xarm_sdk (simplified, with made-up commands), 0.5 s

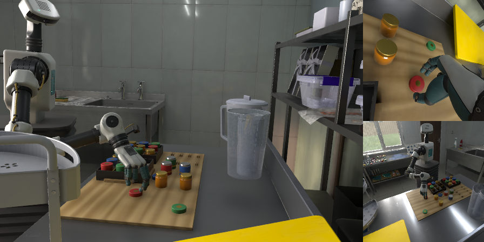R 425 -467 846, 0 0 -100, 67 -74 0, 52, tips 15 12 125, 24 80 125, 6 80 125, -10 40 66, -21 39 60. Base. Camera 370 -1476 1253, 20 96 -18, 98 -19 3
arm.set_servo_cartesian([425.5, -466.7, 846.2, 179.9, -0.1, 42.0])
arm.set_gripper_position(464)
arm.move_thumb(15.2, 12.2, 124.6)
arm.move_index(23.8, 79.7, 125.3)
arm.move_middle(6.2, 79.5, 125.0)
arm.move_ring(-10.3, 40.2, 65.9)
arm.move_little(-21.2, 39.2, 59.8)
base.move(0.0, 0.0, 0.0)

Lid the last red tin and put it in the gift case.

arm.set_servo_cartesian([425.6, -465.9, 825.8, 179.9, -0.1, 42.0])
arm.set_gripper_position(322)
arm.move_thumb(15.2, 19.6, 124.6)
arm.move_index(23.8, 69.8, 125.4)
arm.move_middle(6.2, 70.8, 124.9)
arm.move_ring(-10.4, 40.4, 65.1)
arm.move_little(-20.8, 39.2, 60.0)
